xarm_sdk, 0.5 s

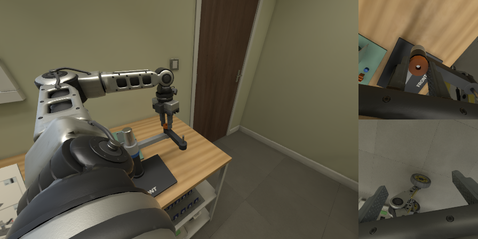R 100 -499 792, 0 0 -100, -87 -50 0, 110. L 307 482 1002, 0 0 -100, 29 -96 0, 30. Base. Head 55 30. Camera 92 74 1294, 50 71 -50, 82 -57 0
right.set_servo_cartesian([100.5, -499.4, 792.0, 179.9, -0.1, -60.0])
right.set_gripper_position(850)
left.set_servo_cartesian([307.1, 482.4, 1001.5, -179.9, 0.2, 16.9])
left.set_gripper_position(233)
base.move(0.0, 0.0, 0.0)
head.move(55.0, 29.9)

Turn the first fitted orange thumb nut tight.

left.set_servo_cartesian([307.9, 482.6, 1001.4, -180.1, 0.0, 22.7])
left.set_gripper_position(356)
